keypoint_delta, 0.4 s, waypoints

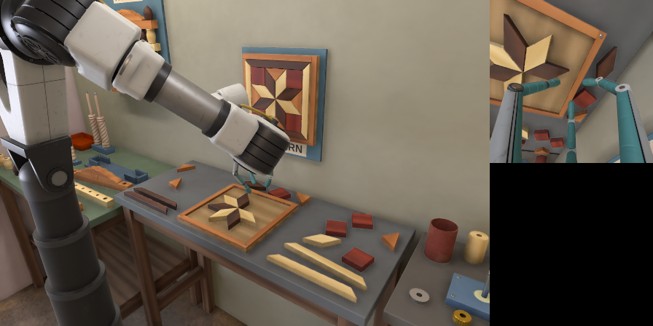R 18 506 984, 21 98 -1, 71 -14 69, 54, tips 0 -33 199, 29 17 200, -29 17 199. Base. Camera 563, -2 40 92, 100 4 0

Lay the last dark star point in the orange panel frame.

R495522586547494496518488507t500500500i499499500m500500500 B500500500
